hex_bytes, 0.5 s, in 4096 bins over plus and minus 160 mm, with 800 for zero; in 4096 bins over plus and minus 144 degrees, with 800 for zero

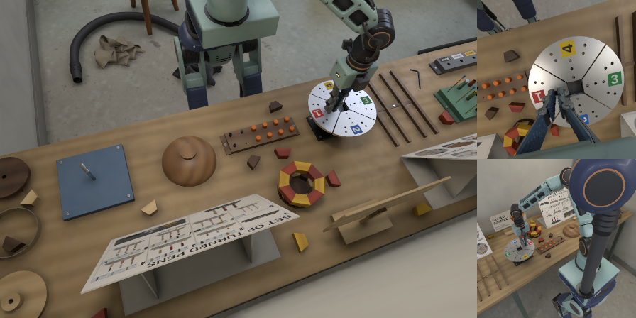R 347 719 560, 0 100 0, 93 0 36, 8. Base. Camera 1662, 7 89 45, 100 -8 0

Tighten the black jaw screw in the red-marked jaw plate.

80980380D7FE800B74FFF800800800
